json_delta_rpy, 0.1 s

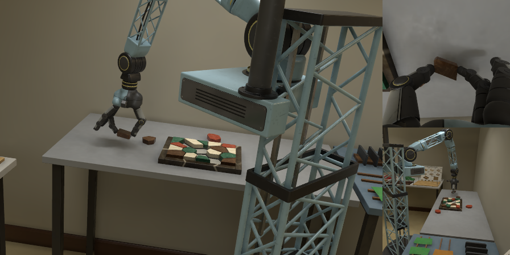R 721 12 70, 5 2 -100, 74 67 5, 52, tips 0 -39 176, 30 106 170, 0 36 178, -30 103 173. Base. Camera -647 968 681, 68 -66 -33, -67 -74 11

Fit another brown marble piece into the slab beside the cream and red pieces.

{"arm": {"position": {"x": -12.6, "y": -15.8, "z": 3.8}, "rotation": {"roll": 0.3, "pitch": -0.8, "yaw": -1.9}, "grip": 0.24, "index": {"index_x": 0.0, "index_y": -2.4, "index_z": 0.9}}}
